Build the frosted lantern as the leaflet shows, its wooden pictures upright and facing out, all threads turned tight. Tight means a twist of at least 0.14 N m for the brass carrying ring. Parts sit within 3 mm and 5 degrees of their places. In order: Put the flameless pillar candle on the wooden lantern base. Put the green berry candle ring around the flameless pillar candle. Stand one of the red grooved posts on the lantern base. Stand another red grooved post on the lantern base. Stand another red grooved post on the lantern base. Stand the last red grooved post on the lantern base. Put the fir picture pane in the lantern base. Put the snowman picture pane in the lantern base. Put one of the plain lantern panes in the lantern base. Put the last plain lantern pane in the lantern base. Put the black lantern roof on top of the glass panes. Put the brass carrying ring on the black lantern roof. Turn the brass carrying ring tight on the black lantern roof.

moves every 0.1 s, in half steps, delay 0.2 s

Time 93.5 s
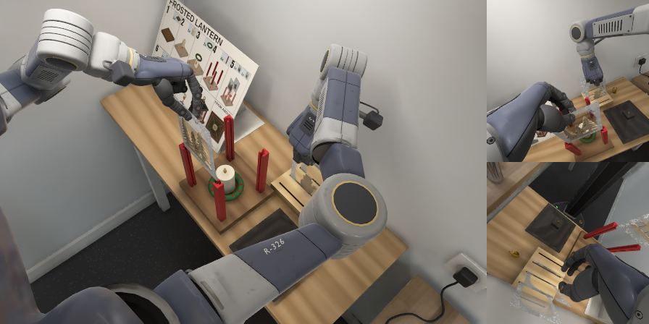C557 R541667369532591525427541445018t515530624i524563625m506563625r490540566l478539559e530607300 L473627363528594482424510435000t516458624i524446625m508446625r490457556l478458551e390632391

L500508497
L500510497500500500500
L497510497
L497510497
L500508497
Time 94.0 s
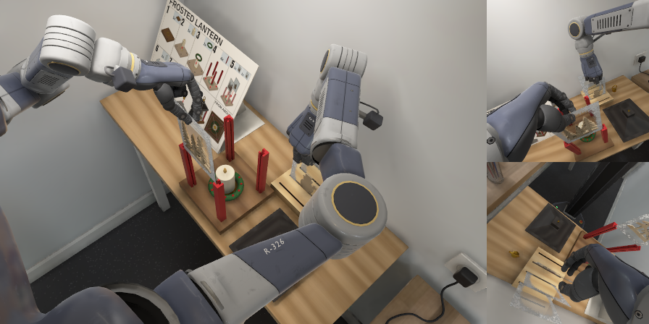C557 R541667369532591525427541445018t515530624i524563625m506563625r490540566l478539559e530607300 L473630363527595482424510436000t516458624i524446625m508446625r490457556l478458551e389634390

L500506497
hold
hold
L499500499
L499504499
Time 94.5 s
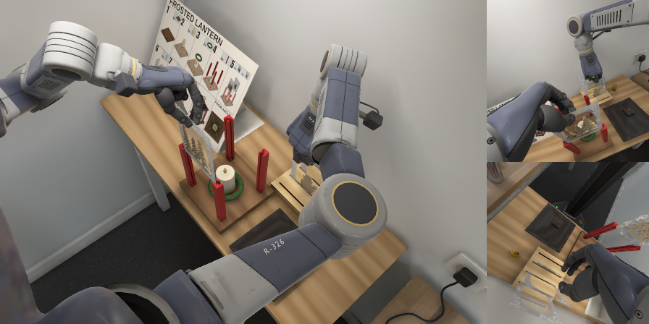C557 R541667369532591525427541445018t515530624i524563625m506563625r490540566l478539559e530607300 L473631363527595482424510436000t516458624i524446625m508446625r490457556l478458551e388636389

L499512499
L501528499e482520484
L501542499e473530476
L500556500e466542463
L500568500e460548452
